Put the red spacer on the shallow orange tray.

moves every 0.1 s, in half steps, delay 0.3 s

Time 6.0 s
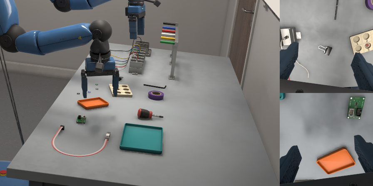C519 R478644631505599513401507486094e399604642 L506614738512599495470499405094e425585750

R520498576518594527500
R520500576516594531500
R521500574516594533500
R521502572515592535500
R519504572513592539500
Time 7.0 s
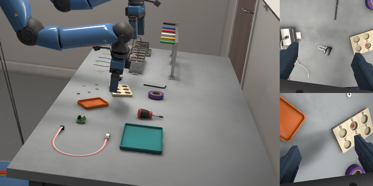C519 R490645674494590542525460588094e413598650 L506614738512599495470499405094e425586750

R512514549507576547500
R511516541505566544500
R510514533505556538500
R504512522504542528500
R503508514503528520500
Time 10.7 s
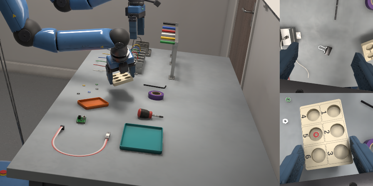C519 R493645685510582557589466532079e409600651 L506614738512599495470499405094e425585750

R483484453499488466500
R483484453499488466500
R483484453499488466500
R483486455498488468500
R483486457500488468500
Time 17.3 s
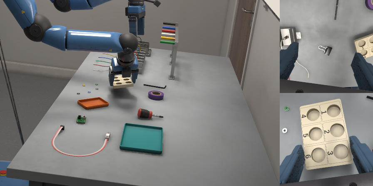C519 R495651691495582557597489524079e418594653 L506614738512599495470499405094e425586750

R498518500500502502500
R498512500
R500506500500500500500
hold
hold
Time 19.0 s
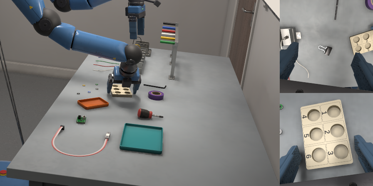C519 R495659691489581558598500520094e425590653 L506614738512599495470499405094e425585750

R506436470
R506446476
R503458482
R501478492
R500492498
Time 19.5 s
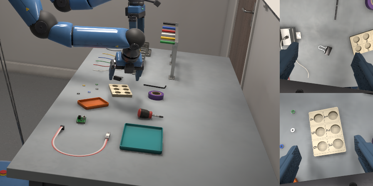C519 R496642685489581557598499519094e423591650 L506614738512599495470499405094e425585750

hold
hold
hold
hold
hold
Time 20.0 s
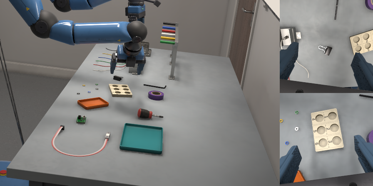C519 R497637683489581558598500519094e423591649 L506614738512599495470499405094e425586750

hold
hold
hold
hold
hold
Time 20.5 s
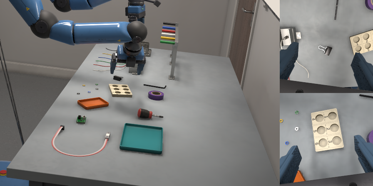C519 R497637683489581558598500519094e423591649 L506614738512599495470499405094e425586750

done
